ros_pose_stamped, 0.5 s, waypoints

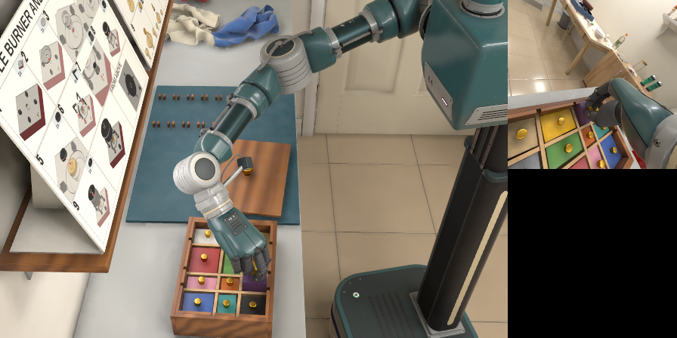R 521 213 97, -10 16 -98, -52 83 19, 4, tips 15 39 124, 24 56 125, 6 60 126, -10 40 61, -20 37 57. Base. Camera 647 893 1043, -13 -70 -70, -98 19 0
pose: {position: {x: 0.5209, y: 0.2133, z: 0.0967}, orientation: {x: 0.276, y: -0.957, z: -0.092, w: 0.024}}
gripper: {position: 0.0041}
thumb: {thumb_x: 0.0150, thumb_y: 0.0388, thumb_z: 0.1244}
index: {index_x: 0.0239, index_y: 0.0564, index_z: 0.1250}
middle: {middle_x: 0.0061, middle_y: 0.0595, middle_z: 0.1259}
ring: {ring_x: -0.0095, ring_y: 0.0397, ring_z: 0.0609}
little: {little_x: -0.0197, little_y: 0.0374, little_z: 0.0568}
base: {forward: 0.0000, left: 0.0000, turn_left: 0.000}

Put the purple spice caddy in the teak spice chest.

pose: {position: {x: 0.5210, y: 0.2136, z: 0.0827}, orientation: {x: 0.276, y: -0.956, z: -0.092, w: 0.024}}
gripper: {position: 0.0000}
thumb: {thumb_x: 0.0159, thumb_y: 0.0499, thumb_z: 0.1207}
index: {index_x: 0.0233, index_y: 0.0527, index_z: 0.1240}
middle: {middle_x: 0.0059, middle_y: 0.0531, middle_z: 0.1231}
ring: {ring_x: -0.0097, ring_y: 0.0398, ring_z: 0.0604}
little: {little_x: -0.0190, little_y: 0.0378, little_z: 0.0568}
